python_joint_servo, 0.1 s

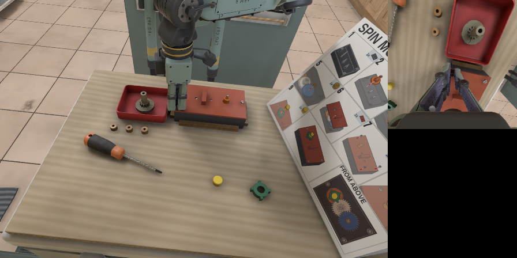R joints -76 113 71 119 61 94 -155, 598 60 81, 0 0 -100, -96 -28 0, 8. Torso joints 563. Base. Camera 1032 135 516, -63 -3 -78, -14 99 7
arm.servo_j([-1.322, 1.976, 1.234, 2.082, 1.056, 1.643, -2.704])
arm.gripper.move(0.008)
torso.move(0.563)
base.move(0.000, 0.000, 0.000)

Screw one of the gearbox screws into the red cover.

arm.servo_j([-1.310, 1.937, 1.214, 2.085, 1.077, 1.679, -2.507])
arm.gripper.move(0.000)
